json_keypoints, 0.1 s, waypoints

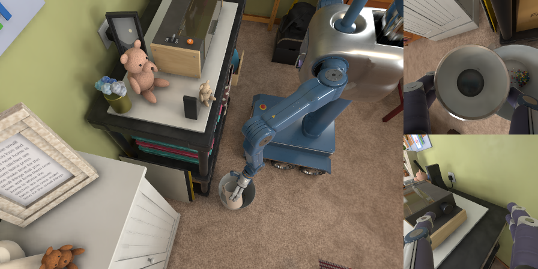R 668 -240 1120, 68 66 -33, 68 -73 -7, 126, tips 0 -75 146, 12 74 147, -12 74 147. L 328 571 363, 28 50 -82, -4 -84 -54, 82, tips 0 51 146, 12 -48 147, -12 -48 146. Camera 416 863 1628, 12 -42 -90, -97 -24 -2
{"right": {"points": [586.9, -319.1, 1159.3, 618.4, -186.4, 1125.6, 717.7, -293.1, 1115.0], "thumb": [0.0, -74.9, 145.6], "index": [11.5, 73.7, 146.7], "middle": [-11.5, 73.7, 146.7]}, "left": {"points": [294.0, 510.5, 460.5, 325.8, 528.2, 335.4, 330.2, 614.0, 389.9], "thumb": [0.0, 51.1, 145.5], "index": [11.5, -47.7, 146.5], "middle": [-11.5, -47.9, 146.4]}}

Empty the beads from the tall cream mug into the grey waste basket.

{"right": {"points": [587.2, -319.2, 1160.0, 618.4, -186.3, 1126.4, 717.9, -292.7, 1115.8], "index": [11.5, 73.6, 146.8], "middle": [-11.5, 73.6, 146.8]}, "left": {"points": [293.8, 510.6, 462.0, 337.0, 533.8, 344.1, 319.1, 608.9, 384.6], "thumb": [0.0, 17.3, 140.7], "index": [11.5, -20.8, 143.5], "middle": [-11.5, -20.2, 143.3]}}
